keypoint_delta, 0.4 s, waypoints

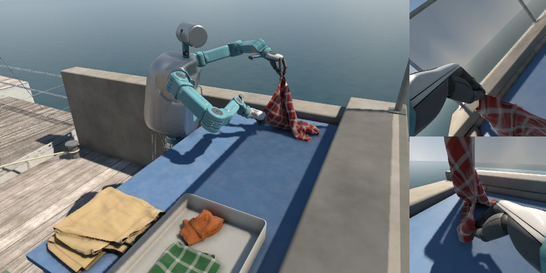R 303 690 1515, 30 77 56, 90 -4 -43, 0, tips 14 41 124, 22 48 125, 4 44 123. L 402 426 1547, 31 88 -35, -57 47 67, 0, tips 14 -43 124, 21 -49 125, 4 -46 125. Base. Camera 752, -1 46 89, 100 3 0

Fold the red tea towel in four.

R496470466496509491497507493t505535481i496476487m501492495 L500494502502499498502499499t506465480i497523488m502512493 B500500500
